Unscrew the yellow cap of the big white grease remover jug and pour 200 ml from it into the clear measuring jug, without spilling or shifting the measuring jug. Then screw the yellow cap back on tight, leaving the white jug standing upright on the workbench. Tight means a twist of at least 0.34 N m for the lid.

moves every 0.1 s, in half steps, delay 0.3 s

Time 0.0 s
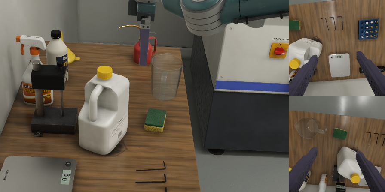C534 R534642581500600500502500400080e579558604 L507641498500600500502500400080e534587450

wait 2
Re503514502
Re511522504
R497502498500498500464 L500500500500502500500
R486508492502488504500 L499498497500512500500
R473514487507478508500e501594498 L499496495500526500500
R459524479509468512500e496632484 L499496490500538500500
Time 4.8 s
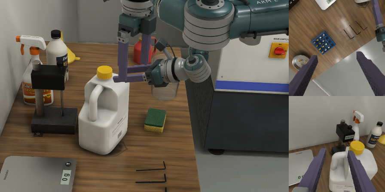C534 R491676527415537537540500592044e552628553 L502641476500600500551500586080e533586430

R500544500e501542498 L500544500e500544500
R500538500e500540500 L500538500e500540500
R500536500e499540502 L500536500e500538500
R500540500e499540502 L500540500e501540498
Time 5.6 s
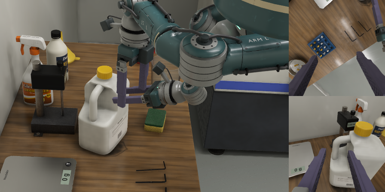C534 R491694527415537537540500592044e552646553 L502659476500600500551500586080e533604430

R500522500e497530505 L500520500e500526500
L500508500
hold
hold
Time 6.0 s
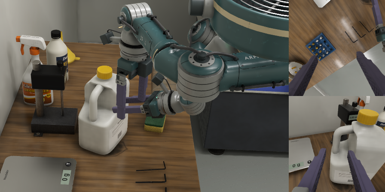C534 R492701527415538537540500592044e552654554 L502666476500600500551500586080e533612430

hold
hold
R491506504
R482510508
R466518515
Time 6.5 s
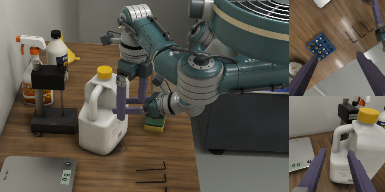C534 R491701527415537537540500592044e552654554 L502666476500600500551500586080e533612430

R451526521
R442530525
R438530527
R441528526501500498500
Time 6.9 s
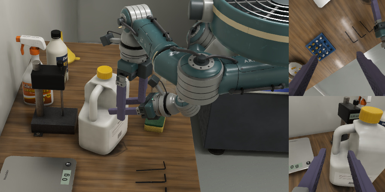C534 R486704529415537537540500592044e551654553 L502666476500600500551500586080e533612430

R446524522
R458520517
R470516513
R480510507
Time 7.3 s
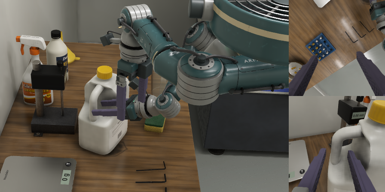C534 R473710535415537538540499591044e549653546 L502666476500600500551500586080e533612430

R488504505
hold
hold
R500502500500500500460
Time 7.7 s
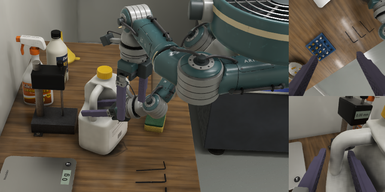C534 R467713537415537538540499591044e548652541 L502666476500600500551500586080e533612430

R500502500500500500460
R500500500500500500460
R500500500500500500460
hold
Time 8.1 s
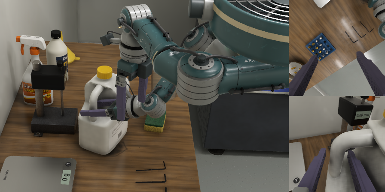C534 R466713538415538537540500592044e548652540 L502666476500600500551500586080e533612430

hold
hold
hold
hold
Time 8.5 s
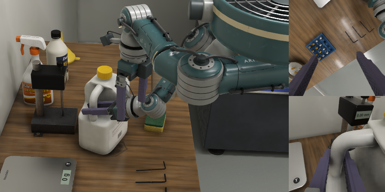C534 R466713537415538537540500592024e548652540 L502666476500600500551500586080e533612430

hold
R500488500
R500474500499500502500
R498448499499500502500
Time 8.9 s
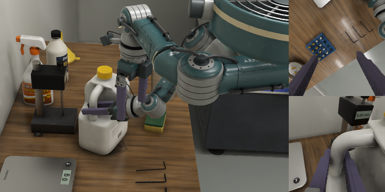C534 R466713537415538537540500592024e548652541 L502666476500600500551500586080e533612430

R499430495502498501500
R510432478503490502500
R520450456503482502500
R531474437503476502500
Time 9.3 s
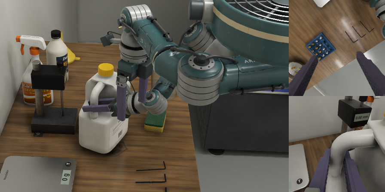C534 R467707537415539536540503591024e546650551 L502666476500600500551500586080e533612430

R537490422506472501500e501502498
R544498415506470501500e501504489
R542498414504470500500
R542498418504470500500
